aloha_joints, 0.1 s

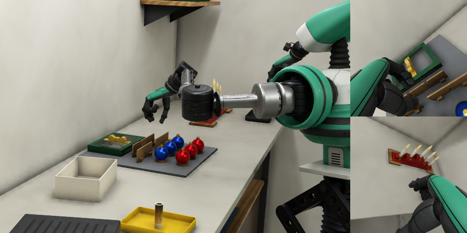R joints -3 124 25 124 95 -55 54, 470 -239 236, 0 0 -100, 100 0 0, 96, tips 15 -12 123, 21 106 124, 4 106 125, -13 107 122, -28 104 102. L joints 88 61 -75 102 50 -82 68, 590 314 136, 5 3 -100, -89 -45 -6, 25, tips 15 -26 125, 24 -66 126, 6 -67 125, -10 -40 66, -22 -39 59. Torso joints 236. Base. Camera -927 1533 609, 74 -64 -23, -65 -76 4
[1.538, 1.066, -1.306, 1.787, 0.870, -1.426, 1.182, 0.26, 0.015, -0.026, 0.125, 0.024, -0.066, 0.126, 0.006, -0.067, 0.125, -0.010, -0.040, 0.066, -0.022, -0.039, 0.059, -0.056, 2.172, 0.438, 2.167, 1.654, -0.958, 0.943, 1.00, 0.015, -0.012, 0.123, 0.021, 0.106, 0.124, 0.004, 0.106, 0.125, -0.013, 0.107, 0.122, -0.028, 0.104, 0.102, 0.236, 0.000, 0.000, 0.000]

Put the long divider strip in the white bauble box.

[1.484, 1.045, -1.327, 1.698, 0.800, -1.359, 1.210, 0.21, 0.015, -0.029, 0.124, 0.024, -0.063, 0.125, 0.006, -0.064, 0.124, -0.010, -0.040, 0.066, -0.021, -0.039, 0.059, -0.054, 2.172, 0.438, 2.168, 1.655, -0.959, 0.942, 1.00, 0.015, -0.012, 0.123, 0.021, 0.106, 0.124, 0.004, 0.106, 0.125, -0.013, 0.107, 0.122, -0.028, 0.104, 0.102, 0.235, 0.000, 0.000, 0.000]
